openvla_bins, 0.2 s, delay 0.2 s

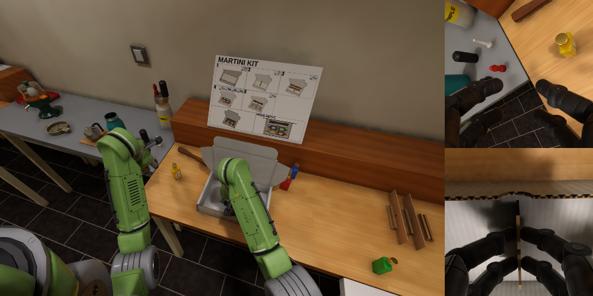R 46 209 745, 5 56 82, -95 -21 21, 1, tips 18 -8 146, 18 9 146, -18 9 146, -18 -8 146. L -282 38 718, -11 16 98, 54 84 -8, 33, tips 18 25 147, 18 -25 147, -18 -25 147, -18 25 146. Base. Camera 1570, 0 -69 -72

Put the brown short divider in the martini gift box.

128 128 128 128 128 128 32 128 126 128 128 130 128 128 130 128 128 126 128 128 128 128 128 128 128 68 128 128 128 128 128 128 128 128 128 128 128 128 128 128 128
